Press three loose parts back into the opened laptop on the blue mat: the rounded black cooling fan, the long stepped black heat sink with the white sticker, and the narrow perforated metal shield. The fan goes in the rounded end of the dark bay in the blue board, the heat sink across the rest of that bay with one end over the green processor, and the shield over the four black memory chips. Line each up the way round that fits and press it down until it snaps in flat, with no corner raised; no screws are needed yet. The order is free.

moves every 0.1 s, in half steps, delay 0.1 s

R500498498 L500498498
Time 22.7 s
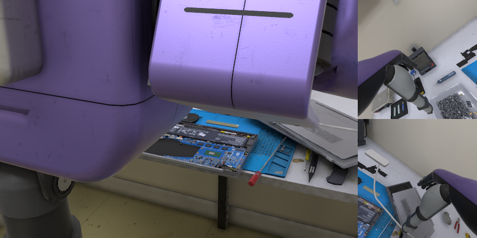C526 R576586507500600500542500591168t526482716i537682718m507683719r478684713l451681680e634556387 L433582587500600500458500409168t526519716i537318718m507317719r478316713l451319680e313565529

R500498498 L500498498
hold
Re495502505 Le510500500
R497500496e494496503 L498500498e509496496
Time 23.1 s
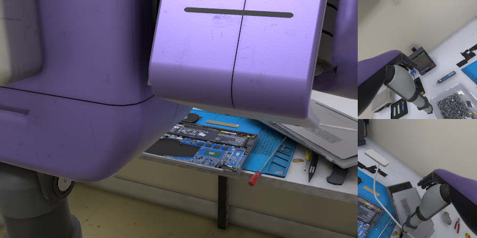C526 R576586507500600500542500591168t526482716i537682718m507683719r478684713l451681680e634556387 L433582587500600500458500409168t526519716i537318718m507317719r478316713l451319680e313565529

Re492494501 Le507494495
Re492494499 Le507492495
Re493492497 Le507490493
Re493488497 Le507488493
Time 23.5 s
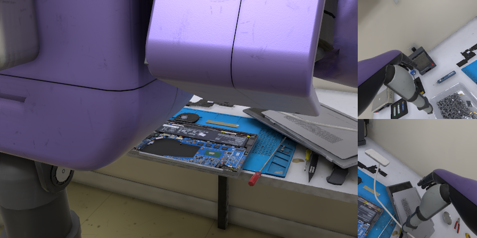C526 R576586507500600500542500591168t526482716i537682718m507683719r478684713l451681680e634553385 L433583587500600500458499409168t526519716i537318718m507317719r478316713l451319680e311561527

Re491486498 L499498496e507486493
Re491484496 Le506484491
Re491482496 Le504482489
R500498498e491482496 Le504480489
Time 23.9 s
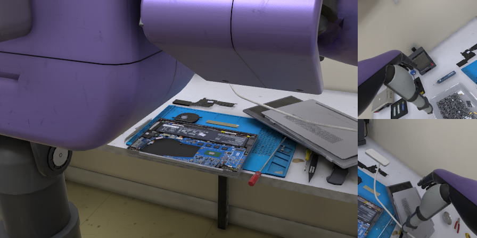C526 R576586507500600499542500591168t526482716i537682718m507683719r478684713l451681680e633548382 L433583587499600500458499409168t526519716i537318718m507317719r478316713l451319680e310557525

Re491482496 Le506480489
Re491480496 Le506480489
Re489480496 Le506480489
Re489480496 Le506478491
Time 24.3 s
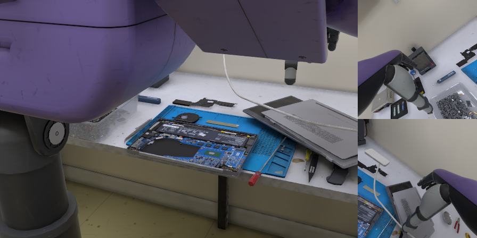C526 R576586507500600499541501591168t526482716i537682718m507683719r478684713l451681680e632542379 L433583587499600500458499409168t526519716i537318718m507317719r478316713l451319680e308551521

Re489480498 Le508478490
Re489480498 Le508480490
Re489480498 Le508480490
Re489480498 Le511478492
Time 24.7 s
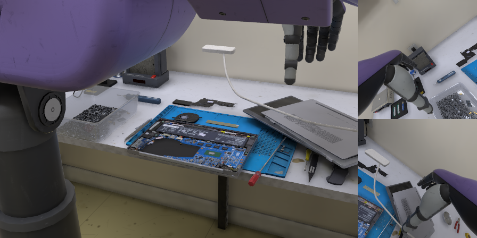C526 R576586507500600499541501591168t526482716i537682718m507683719r478684713l451681680e631537376 L433583587500600500458499409168t526519716i537318718m507317719r478316713l451319680e306545519

R500496498e490478500 Le511478492
Re490478500 Le511478492
Re488478502 Le511478492
Re488478502 Le513478492
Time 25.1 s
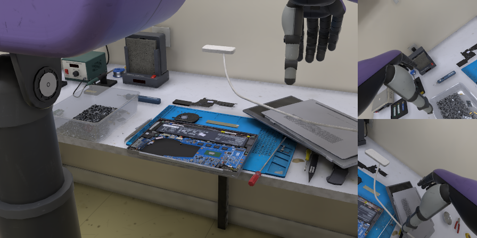C526 R576586507500600499541501591168t526482716i537682718m507683719r478684713l451681680e630531374 L433583587499600499458499409168t526519716i537318718m507317719r478316713l451319680e305539516

Re488480502 L498496498e513480494
R500496498e491484506 Le514484497
Re491490508 Le516490499
Re491494508 Le516494501
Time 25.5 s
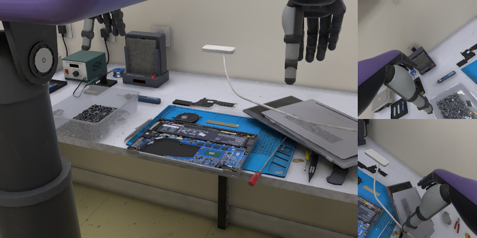C526 R576586507500600499541501591168t526482716i537682718m507683719r478684713l451681680e629526372 L433583587499600499458499409168t526519716i537318718m507317719r478316713l451319680e304534514

Re492494510 L500494498e518494501
Le519498503
L499496496
hold
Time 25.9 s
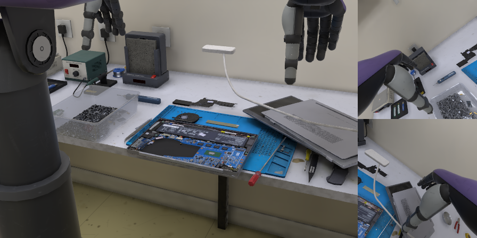C526 R576586507500600500542500591168t526482716i537682718m507683719r478684713l451681680e628524372 L433582587500600500458500409168t526519716i537318718m507317719r478316713l451319680e304532513

hold
hold
hold
Ri498500500m500488500r500497500
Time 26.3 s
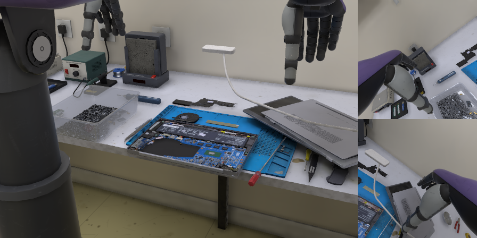C526 R576586507500600500542500591168t526482716i537682718m507683719r478684713l451681680e628524371 L433582587500600500458500409168t526519716i537318718m507317719r478316713l451319680e304532513

Ri495500500m500455491r500466500l501486507
Ri492500499m501413458r501411475l506438509
Ri492500499m503411421r504394424l512395475
Rm504447431r503431409l510409430
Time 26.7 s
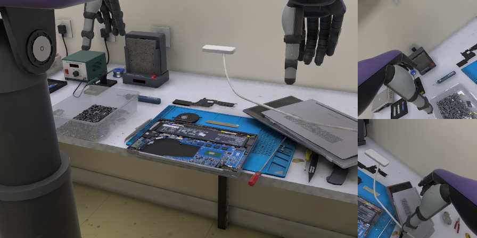C526 R576586507500600499542501591130t526482716i529682718m508593675r479591683l457612687e628524372 L433582587500600500458500409168t526519716i537318718m507317719r478316713l451319680e304532513

Rm502483462r502477439l506456419
Rm501496488r501499481l500493452
Rm501499491r501500496l501500488
Rr501500496l501500497
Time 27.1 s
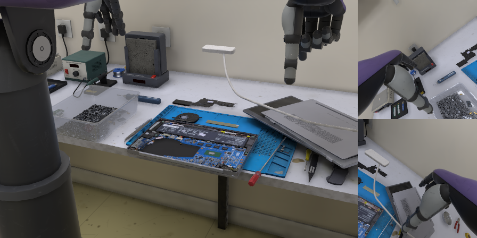C526 R576586507500600500542500591122t526481716i527682717m511576634r482569622l462567608e628524372 L433582587500600500458500409168t526519716i537318718m507317719r478316713l451319680e304532513

Rl501501497
Rr500500496l501502495
hold
Rr500501498 Li499500500m500506500r500501500
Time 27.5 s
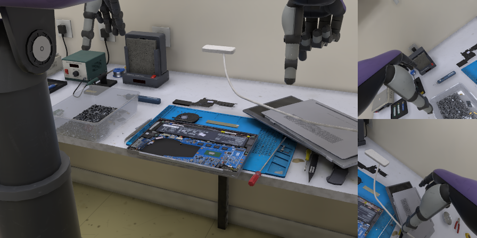C526 R576586507500600500542500591122t526481716i527682717m511576630r483570617l463569604e628524371 L433582587500600500458500409168t526519716i537318718m507317719r478316713l451319680e304532513

Li496500500m500541494r500527502l501508504
Li492500499m501588463r501575485l503547510
Li492500499m503589430r503607436l511600484
Li494500499m504555426r504580408l511601435
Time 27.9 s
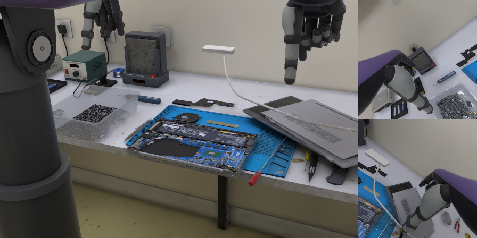C526 R576586507500600500542500591122t526481716i527682717m511576630r483570616l463569604e628524371 L433582587500600500458499409131t526519716i529318718m508404681r479397693l456375689e304532513

Lm503520456r502533425l507557418
Lm501505486l502512448
Lm500503491r501499492l501497480
Lr501499497l501498494
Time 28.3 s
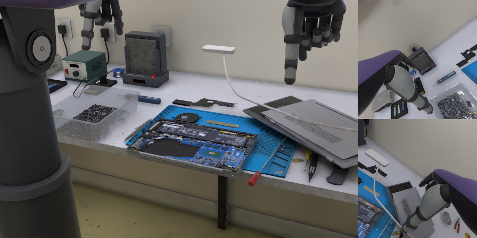C526 R576586507500600500542500591122t526481716i527682717m511576630r483570616l463569604e628524371 L433582587500600500458500409122t526519716i527318717m511423636r482430618l462433609e304532513

Ll501499495
hold
Rt500502501i500491502 Lt500498501i500508502
R493500493500502500500t500510501i500482502 L508498490500504500500t500490501i500519502
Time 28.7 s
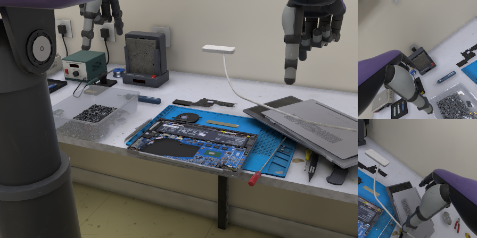C526 R576586507500600500542500591121t526481716i527680718m511576630r483570616l463569604e628524371 L433582587500600500458500409120t526519716i527320718m511424630r483430616l463432605e304532513

R487504486500504500500t500513502i500482502 L519496482500510500500t500487502i500518502
R483506483500506500500t500513501i500487500 L528494475500512500500t500487501i500513500
R483506483500506500500i500488500 L529494472502512500500i500512500
R481506485500506500500i500489500 L531496472502514500500i500512500
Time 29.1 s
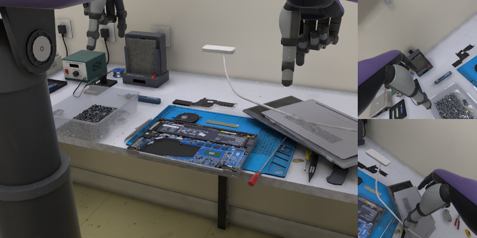C526 R573587505500600500545500589093t527498719i527658719m511576630r483570616l463569604e627526371 L438582582500600500451500413093t527502719i527342719m511424630r483430616l463432605e306533513

R481506485500506498500t500504498i500488500 L529496472500514500500t500496498i500513500
R481508485498506498500t500511500i500488500 L530496474500514498500t500489500i500512500
R483508485498506498500t500512500i500488500 L530496474500514498500t500488500i500512500
R483508485498506500500t500512500i500488500 L529496472500514498500t500488500i500512500
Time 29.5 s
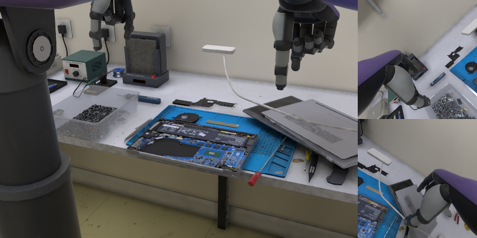C526 R569589502500600501550499587076t527507718i527642720m511576630r483570616l463569604e626529372 L445582577499600501442500419076t527493718i527358719m511424630r483430616l463432605e309534514

R483508483498506500500t500511500i500488500 L531494472500514498500t500489500i500512500
R483508483498506500500t500511500i500488500 L531494472500514498500t500489500i500512500
R483508485500506500500t500511500i500488500 L531494472498512498500t500489500i500505500e531500513
R483510487498506498500t500511500i500495500 L529496472500512498500t500489500i500505500
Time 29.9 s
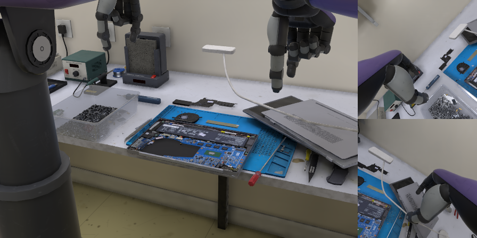C526 R566590499500600501554499584055t527520718i527627720m511576630r483570616l463569604e624532372 L452581571499600500434500425056t527480718i527372719m511424630r483430616l463432605e313534516

R485510486498506498500t500511500i500495500 L528498475500514498500t500489500
R485510486498506500500t499511500i499497500 L528504473500514498500t500489500
R488510490500506500500t499511500 L526504475500514498500t499489500i499502500
R490512490500506500500t500512500 L526504475500514498500t500496499i500507499m500500499r500500499l500500499
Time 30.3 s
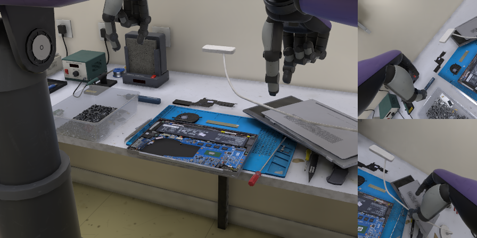C526 R563593497500600501558499581039t526534718i526623720m511576630r483570616l463569604e622535373 L458582566499600500426500432041t526466718i527374720m511424630r483430616l463432605e316535517

R488514490498504500500t501506499i501492498m500500499r500501498l500500499 L525506479500512498500t500499500i499501500m500499500l501500500
R488516492498502498500t501503500i500499500m499500500r500500499l500499500e491508518 L525510479500512498500t500495499i500504499
R492516491t500502500l500500501e493506516 L522514478500512498500t500497500i499498500
R494516491r500500501e494506509 L522516478500510498500
